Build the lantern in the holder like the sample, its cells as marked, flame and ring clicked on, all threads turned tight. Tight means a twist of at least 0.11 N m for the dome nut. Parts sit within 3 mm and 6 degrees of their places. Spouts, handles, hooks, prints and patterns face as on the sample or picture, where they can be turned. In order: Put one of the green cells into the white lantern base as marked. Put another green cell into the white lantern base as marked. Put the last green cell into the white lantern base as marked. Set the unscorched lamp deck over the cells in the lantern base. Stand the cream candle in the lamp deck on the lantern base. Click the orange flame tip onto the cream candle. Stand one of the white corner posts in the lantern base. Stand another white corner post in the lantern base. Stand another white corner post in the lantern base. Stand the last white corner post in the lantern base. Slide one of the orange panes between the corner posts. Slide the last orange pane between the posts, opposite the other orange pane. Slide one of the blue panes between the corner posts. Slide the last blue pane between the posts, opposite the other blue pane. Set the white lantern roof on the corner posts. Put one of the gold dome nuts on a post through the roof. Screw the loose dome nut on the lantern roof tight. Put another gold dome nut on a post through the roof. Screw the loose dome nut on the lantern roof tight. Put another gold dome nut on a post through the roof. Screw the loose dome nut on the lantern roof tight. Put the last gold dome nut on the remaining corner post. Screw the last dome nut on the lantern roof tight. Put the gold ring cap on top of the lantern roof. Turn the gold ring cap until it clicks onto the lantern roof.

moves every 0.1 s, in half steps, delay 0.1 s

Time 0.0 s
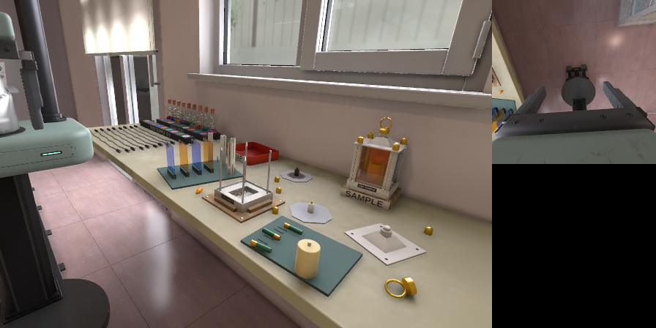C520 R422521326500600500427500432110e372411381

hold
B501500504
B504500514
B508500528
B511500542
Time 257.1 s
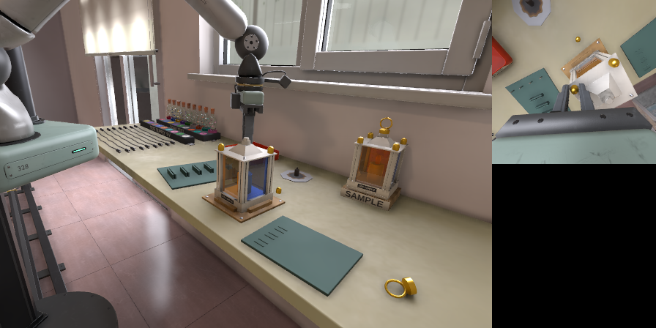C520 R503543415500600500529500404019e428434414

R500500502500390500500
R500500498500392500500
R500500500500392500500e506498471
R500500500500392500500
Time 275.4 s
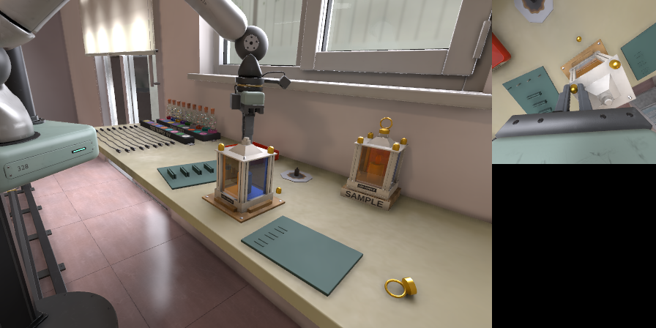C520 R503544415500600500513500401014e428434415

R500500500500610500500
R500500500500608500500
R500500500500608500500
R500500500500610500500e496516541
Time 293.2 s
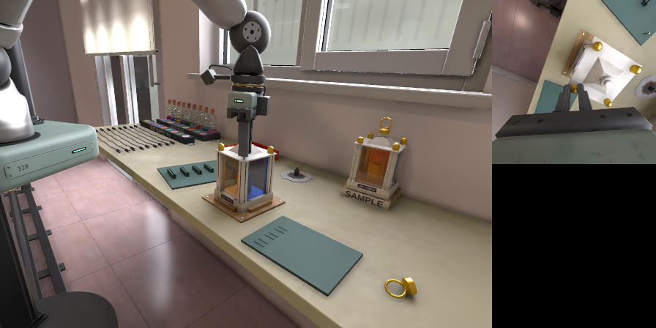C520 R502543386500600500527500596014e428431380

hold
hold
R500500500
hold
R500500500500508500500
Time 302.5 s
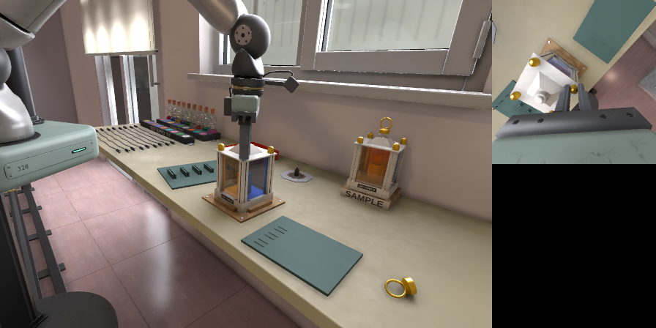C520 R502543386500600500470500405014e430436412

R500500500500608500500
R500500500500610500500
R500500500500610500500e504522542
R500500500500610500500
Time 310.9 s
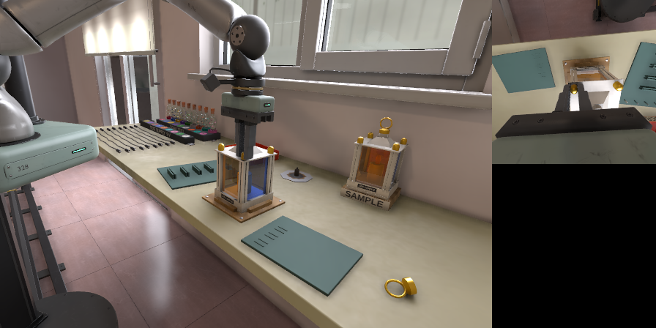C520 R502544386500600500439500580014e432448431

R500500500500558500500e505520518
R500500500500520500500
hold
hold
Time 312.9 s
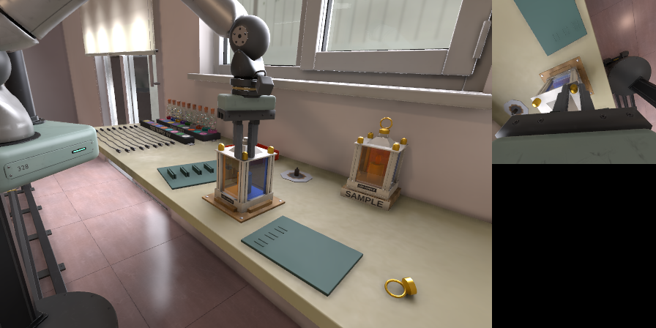C520 R502544386500600500420500440019e431437416

R500500500500392500500e498486470
R500498500500392500500
R500500500498390500500
R500500498500390500500
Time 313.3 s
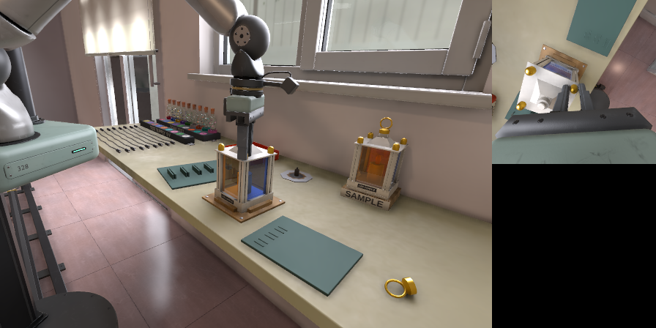C520 R502544386500600500480500402019e430435410

R500500500500392502500
R500500500500392500500
R500500502500390500500e498492470
R500500500500390500500
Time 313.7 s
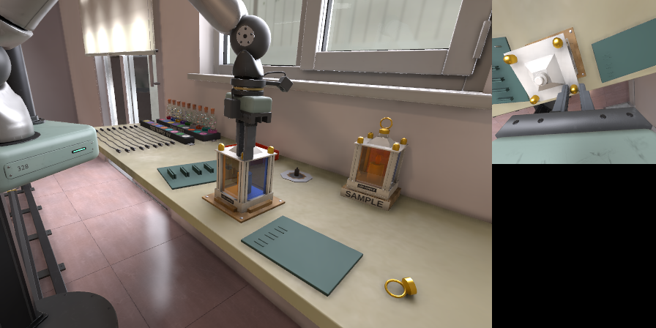C520 R502544386500600500559500420019e430432401

R500500500500390500500
R500500498500392500500
R500500500500392500500
R500500500500390500500e498498472
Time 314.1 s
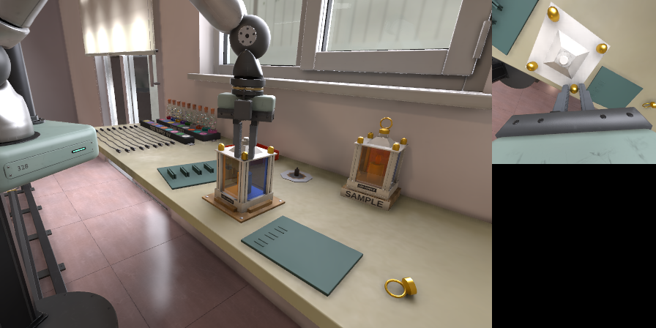C520 R502544386500600500600500501019e430431392

R500498500500390500500
R500500502500390500500
R500500498500392500500
R500500500500392500500
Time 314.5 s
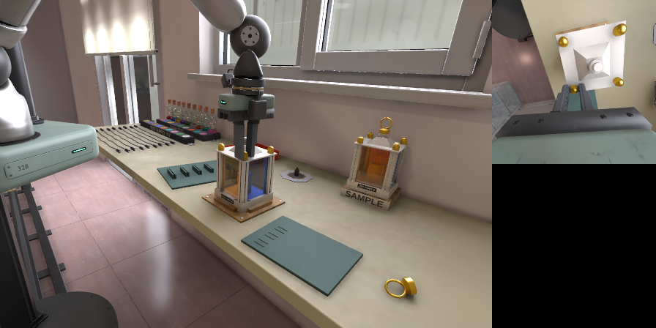C520 R502544386500600500566500575019e429431385

R500500500500416500500
R500500500500460500500
hold
hold
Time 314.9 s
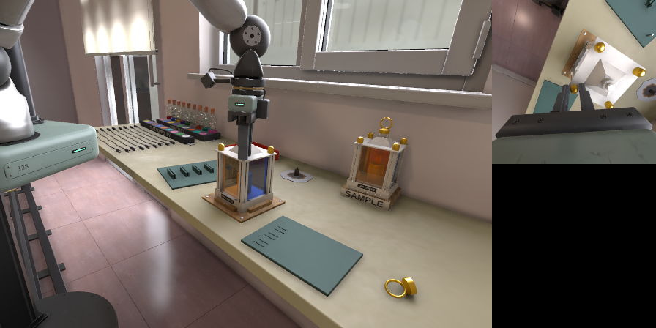C520 R502544386500600499523501597019e429431381

R500500500500500500481
hold
hold
hold
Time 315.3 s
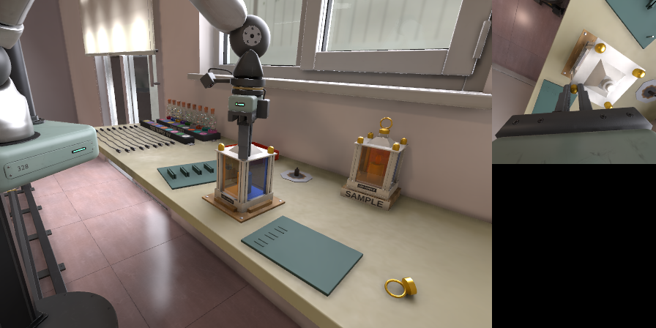C520 R502544386500600499523501597014e429431381

R500500500500526500500
R500500500502570500500e502498528
R500500500502600500500
R500500500500608500500
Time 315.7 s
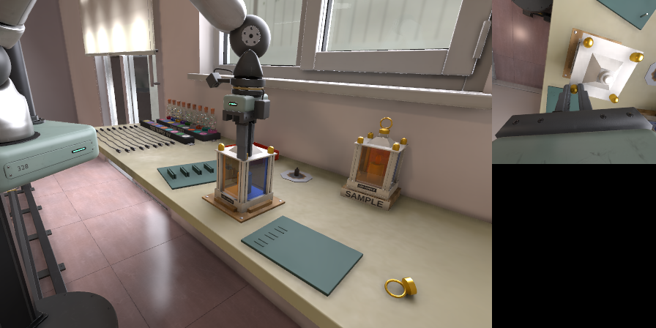C520 R502544386500600500555500584014e429431384

R500500500500610500500
R500500500500610500500
R500500500500608500500
R500500500498608500500
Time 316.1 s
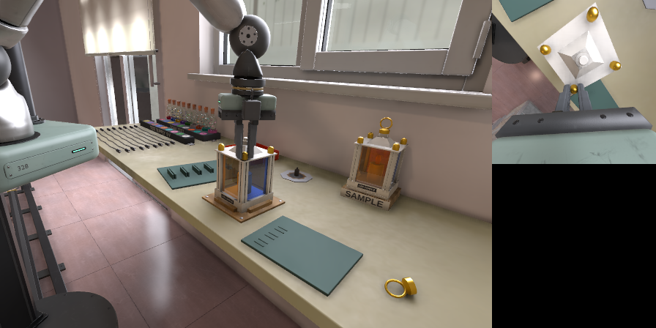C520 R502544386500600500599500515014e429431391

R500500500498610500500e502506542
R500502500500610500500
R500502500500610500500
R500500500500610500500
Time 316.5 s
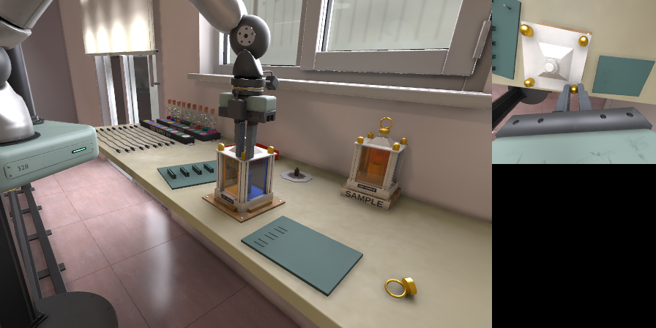C520 R502544386500600500578500437014e430432399

R500500500500608500500e504510540
R500502500500608500500
R500502500500610500500
R500502500500610500500
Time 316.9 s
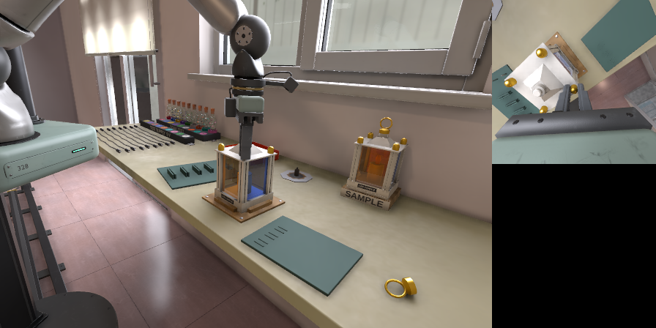C520 R502544386500600500505500400014e430434407

R500500500500610500500e502516540
R500502500500610500500
R500502500500608500500
R500502500500608500500
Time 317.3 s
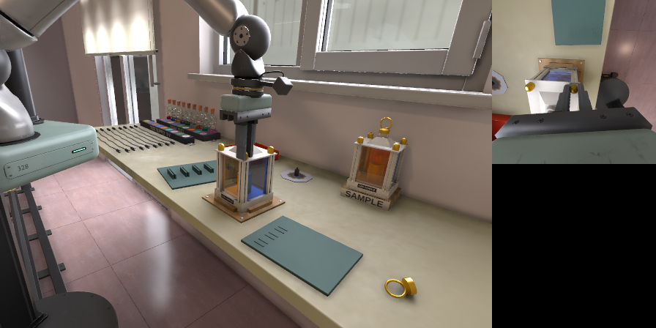C520 R502544386500600500429500430014e431437415

R500502500500610500500e504524540
R500502500500610500500
R500502500500610500500
R500502500500610500500
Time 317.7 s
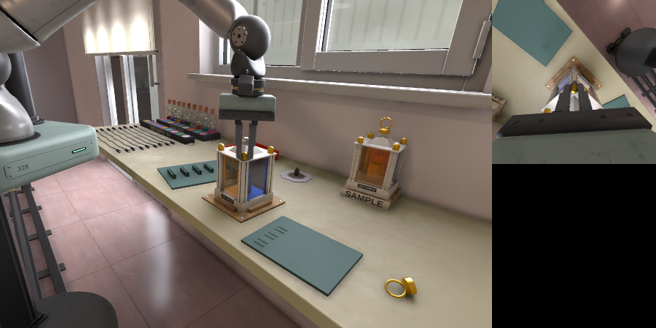C520 R502544386500600500400500506014e432442423

R500502500498608500500e504530538
R500502500498608500500
R500502500500608500500
R500502500500608500500e504530530
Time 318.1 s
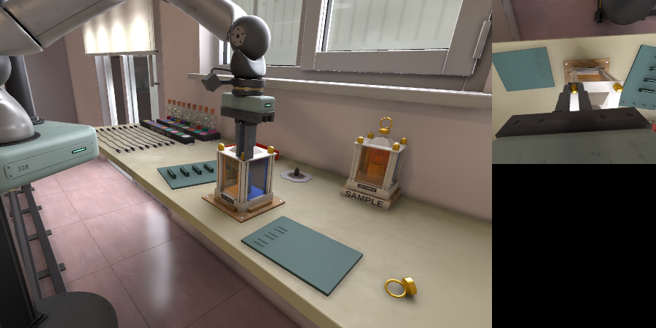C520 R502544386500600500445500584014e433449431

R500500500500582500500
R500500500500538500500
R500500500500510500500
hold
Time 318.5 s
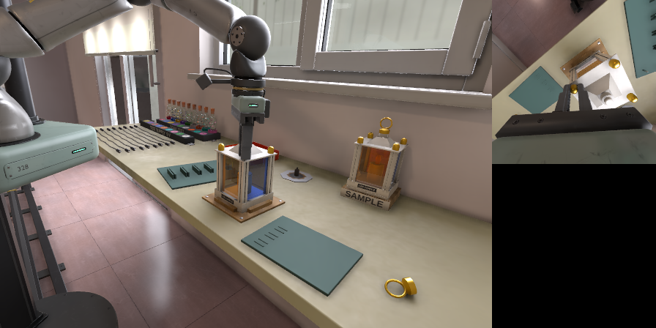C520 R502544386500600500480500598014e433452434

hold
R500500500500500500510
R500500500500500500505
hold
hold
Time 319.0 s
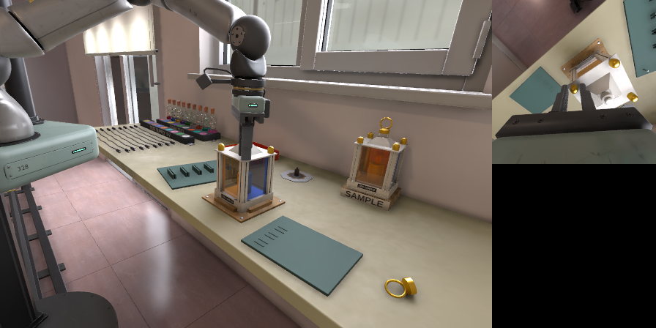C520 R502544386500600500480500598019e433452434

R500502500500474500500
R500502500500430500500
R500500500500400500500e497476478
R498500500500392500500
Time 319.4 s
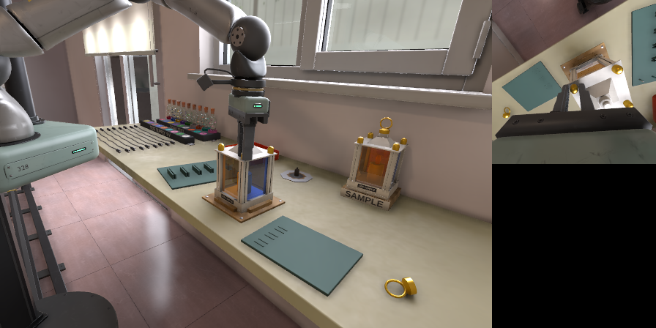C520 R502544386500600500448500585019e433449431

R500500500500390500500
R500498498500390500500
R500498500500390500500e496476470
R500500500500390500500
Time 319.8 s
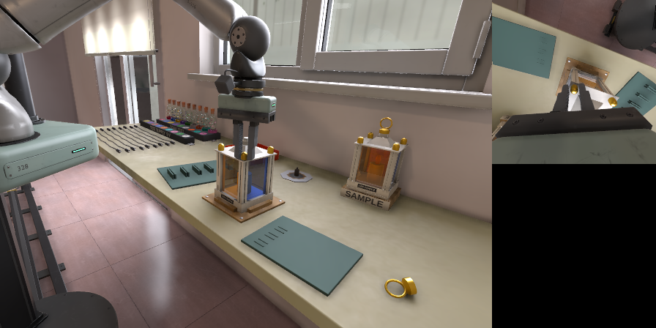C520 R502544386500600500404500528019e432444426

R500500500500390500500
R500500500500392500500
R500500500500392500500
R500500500500390500500e497484468
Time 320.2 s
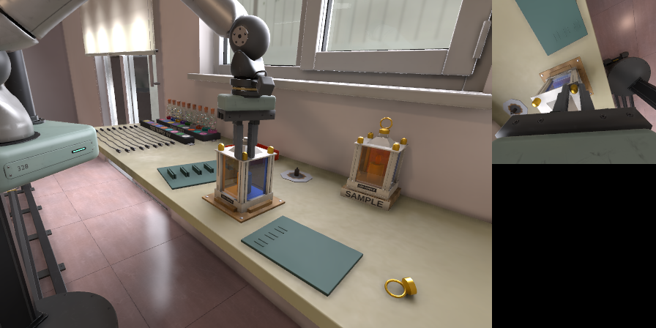C520 R502544386500600500420500439019e431438416

R500498500500390500500
R500500500498390500500
R498500500500392502500
R500500500500392502500
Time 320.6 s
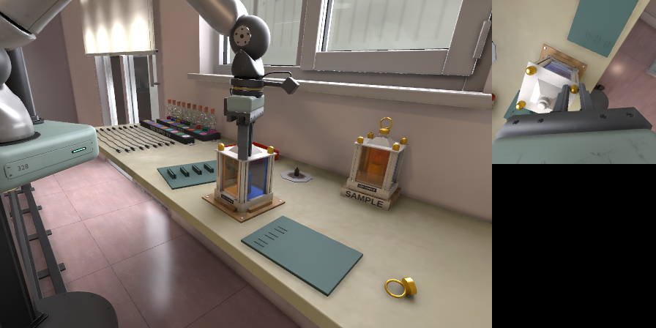C520 R502544386500600500482500402019e430435410

R500500500500390500500
R500500500500390500500e498492470
R500500500500392500500
R500500500500392500500
